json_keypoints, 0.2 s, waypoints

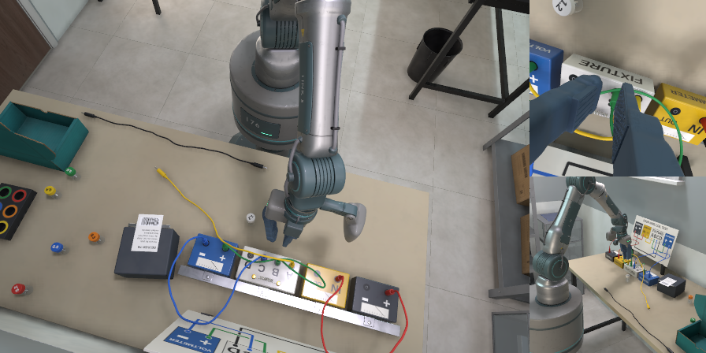R 522 243 120, 22 -2 -98, -21 98 -7, 17. Base. Camera 712 258 830, -39 -16 -91, -45 89 4
{"arm": {"points": [495.4, 246.0, 236.6, 525.7, 224.9, 120.9, 518.0, 261.4, 118.3]}, "base": [0.0, 0.0, 0.000]}

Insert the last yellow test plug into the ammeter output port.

{"arm": {"points": [502.1, 213.7, 234.7, 524.2, 174.5, 119.7, 506.0, 229.5, 112.3]}, "base": [0.0, 0.1, 0.000]}
